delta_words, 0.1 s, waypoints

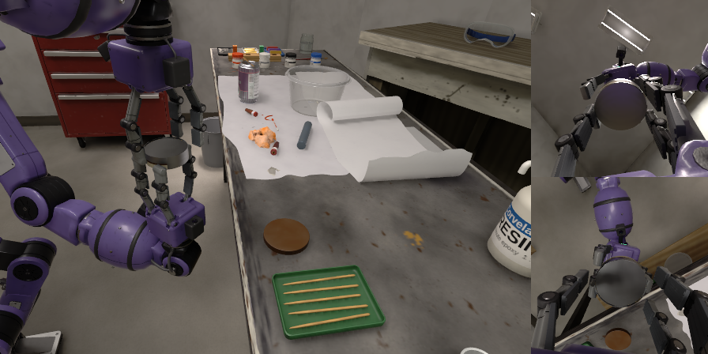R -158 270 483, 0 100 0, 57 0 82, 90. L -156 308 487, 0 -100 0, -57 0 -82, 68. Camera 1169, 3 56 83, 100 -5 0

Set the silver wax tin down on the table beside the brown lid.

R right 0 tipaway 0 close 32 L right 1 tipaway 0 close 11
